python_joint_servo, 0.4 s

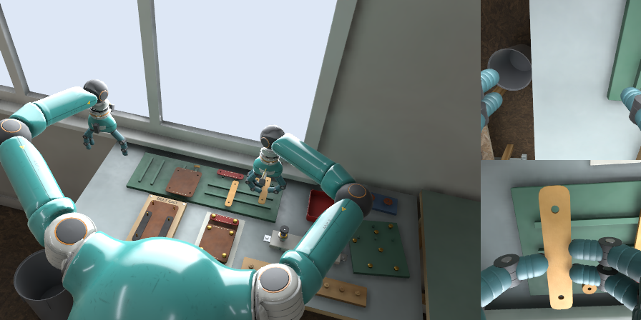R joints 110 55 -74 90 93 -89 -31, 560 -135 85, 0 0 -100, 1 100 0, 16, tips 0 -19 129, 12 14 131, -12 14 131. L joints 120 84 -98 81 -74 80 -70, 570 409 111, 1 1 -100, -1 -100 -1, 108, tips 0 64 145, 12 -62 147, -12 -62 147. Torso joints 371. Base. Camera -372 -207 1158, 69 12 -71, 23 -97 7
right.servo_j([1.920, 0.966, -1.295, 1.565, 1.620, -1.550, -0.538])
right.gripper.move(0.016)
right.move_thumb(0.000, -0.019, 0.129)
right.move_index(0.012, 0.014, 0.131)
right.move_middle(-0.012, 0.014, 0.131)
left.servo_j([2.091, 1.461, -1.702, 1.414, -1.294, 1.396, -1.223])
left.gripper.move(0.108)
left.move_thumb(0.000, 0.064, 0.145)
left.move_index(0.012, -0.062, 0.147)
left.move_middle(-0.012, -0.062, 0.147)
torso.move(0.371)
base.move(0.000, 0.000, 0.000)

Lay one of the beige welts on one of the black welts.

right.servo_j([1.983, 0.867, -1.277, 1.700, 1.645, -1.589, -0.290])
right.gripper.move(0.001)
right.move_thumb(0.000, -0.015, 0.127)
right.move_index(0.012, 0.011, 0.130)
right.move_middle(-0.012, 0.011, 0.130)
left.servo_j([2.093, 1.462, -1.701, 1.415, -1.294, 1.397, -1.222])
left.move_thumb(0.000, 0.063, 0.145)
